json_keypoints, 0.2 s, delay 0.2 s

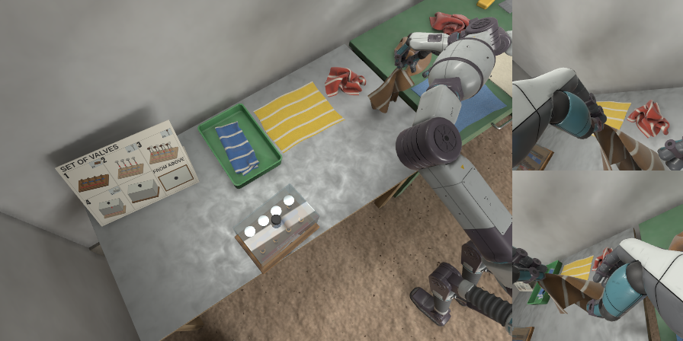R 813 -160 216, -5 92 -38, 97 -6 -25, 37, tips 21 29 154, 30 87 155, 6 86 155. L 843 -57 304, 25 18 -95, -76 -57 -30, 0, tips 19 -51 153, 31 -59 154, 6 -62 154. Base. Camera 415 822 1268, 37 -20 -91, -58 -81 -6
{"right": {"points": [819.0, -271.0, 261.5, 785.8, -158.7, 222.8, 841.1, -161.9, 208.4], "thumb": [21.4, 28.8, 153.6], "index": [29.6, 86.5, 154.5], "middle": [5.9, 86.5, 154.8]}, "left": {"points": [813.2, -78.6, 418.7, 835.1, -62.8, 301.4, 850.4, -51.5, 307.5], "thumb": [18.9, -50.7, 152.8], "index": [30.6, -59.0, 153.7], "middle": [5.6, -61.9, 154.4]}, "base": [0.0, 0.0, 0.000]}

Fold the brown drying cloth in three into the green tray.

{"right": {"points": [780.2, -257.8, 278.1, 763.2, -139.4, 248.3, 815.5, -150.4, 228.8], "thumb": [21.4, 29.8, 153.2], "index": [29.6, 86.6, 155.0], "middle": [5.8, 87.0, 154.0]}, "left": {"points": [813.0, -78.5, 418.9, 835.1, -62.8, 301.5, 850.4, -51.4, 307.6], "thumb": [25.1, -79.2, 140.3], "index": [28.2, -41.0, 145.1], "middle": [6.7, -52.1, 149.1]}, "base": [0.1, -0.1, 0.000]}
